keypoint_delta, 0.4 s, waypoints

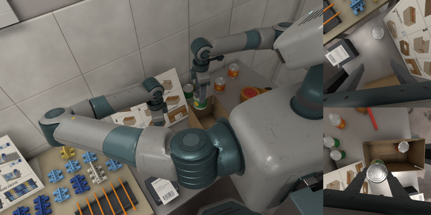R 101 795 742, 1 100 0, 15 0 -99, 64. L -93 854 603, 1 100 0, -15 0 99, 88. Base. Camera 1077, -8 76 65, 99 10 0

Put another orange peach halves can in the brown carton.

R499500500500499491497500510 L393549495498501501499501501 B500500500
